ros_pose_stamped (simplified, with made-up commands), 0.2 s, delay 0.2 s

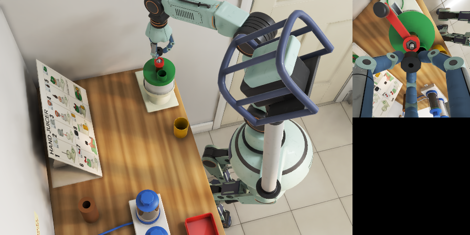R 395 -125 317, 0 0 -100, -81 58 0, 26, tips 0 -21 146, 18 11 146, -18 11 146. Base. Camera 113 863 1570, 10 -50 -86, -97 -26 4
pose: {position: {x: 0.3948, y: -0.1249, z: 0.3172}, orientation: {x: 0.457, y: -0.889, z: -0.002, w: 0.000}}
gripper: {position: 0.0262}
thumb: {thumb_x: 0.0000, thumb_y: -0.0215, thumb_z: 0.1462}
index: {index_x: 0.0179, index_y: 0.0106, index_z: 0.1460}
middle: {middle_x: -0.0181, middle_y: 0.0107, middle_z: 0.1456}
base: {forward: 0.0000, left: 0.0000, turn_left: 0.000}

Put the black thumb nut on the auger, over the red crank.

pose: {position: {x: 0.3925, y: -0.1274, z: 0.2869}, orientation: {x: 0.458, y: -0.889, z: 0.006, w: 0.001}}
gripper: {position: 0.0115}
thumb: {thumb_x: 0.0000, thumb_y: -0.0075, thumb_z: 0.1398}
index: {index_x: 0.0005, index_y: -0.0019, index_z: 0.1360}
middle: {middle_x: -0.0022, middle_y: 0.0014, middle_z: 0.1372}
